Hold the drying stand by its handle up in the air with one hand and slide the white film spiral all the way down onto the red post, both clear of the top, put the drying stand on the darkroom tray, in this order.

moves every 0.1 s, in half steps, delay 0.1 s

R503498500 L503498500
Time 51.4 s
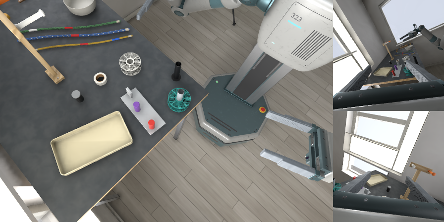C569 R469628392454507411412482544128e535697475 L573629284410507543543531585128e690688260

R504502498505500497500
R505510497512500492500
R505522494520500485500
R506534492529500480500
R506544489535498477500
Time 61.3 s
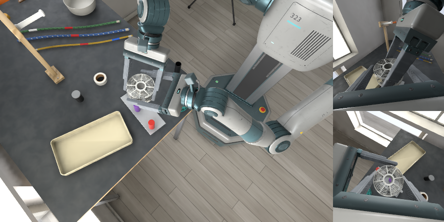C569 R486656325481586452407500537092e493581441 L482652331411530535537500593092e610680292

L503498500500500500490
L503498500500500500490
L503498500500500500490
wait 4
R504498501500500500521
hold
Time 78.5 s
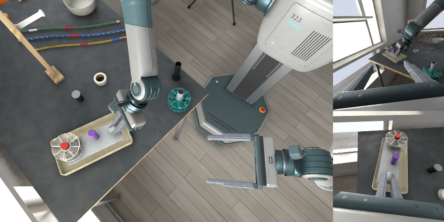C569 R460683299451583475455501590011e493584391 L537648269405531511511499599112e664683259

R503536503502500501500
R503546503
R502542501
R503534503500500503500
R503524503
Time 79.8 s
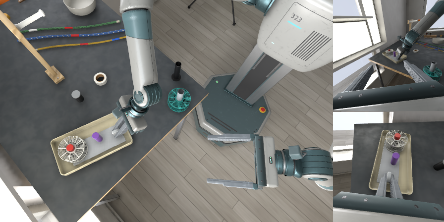C569 R460694299451583475455500590011e491590387 L537648269405531511511499599112e664683259

R502498501500500500524
hold
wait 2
R503496500
R509484505
R520468511502500501500
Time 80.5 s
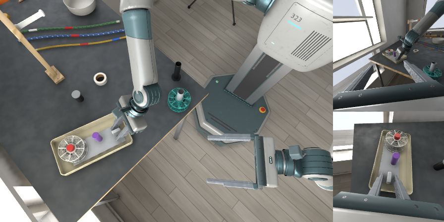C569 R460694300451583475455500590035e492589387 L537648269405531511511499599112e664683259

R530446517
R539432519500502500508
R542416518
R539408519500500500509
R537402517
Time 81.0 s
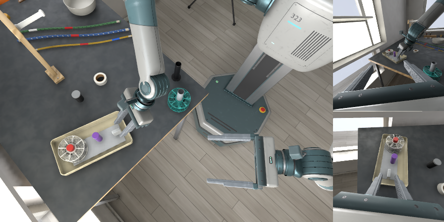C569 R467680303450583475456500590052e494579393 L537648269405531511511499599112e664683259

R536402516503500500503
R530416514
R522434510e505482519
R513460506e497500513
hold
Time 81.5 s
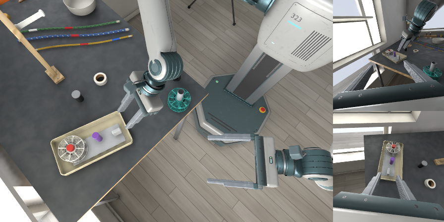C569 R473662306450583476456499590055e497571400 L537648269405530511511499599112e664683259

hold
hold
hold
R503498503
hold
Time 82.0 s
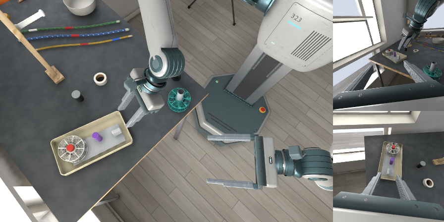C569 R473661306450584476456499590055e497571400 L537648269405531511511499599112e664683259

hold
hold
hold
hold
hold
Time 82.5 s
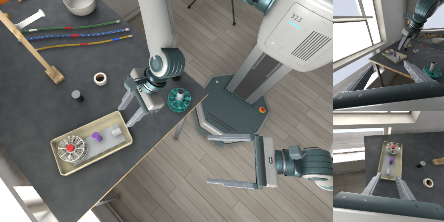C569 R473661306450584476456499590055e497571400 L537648269405531511511499599112e664683259

done
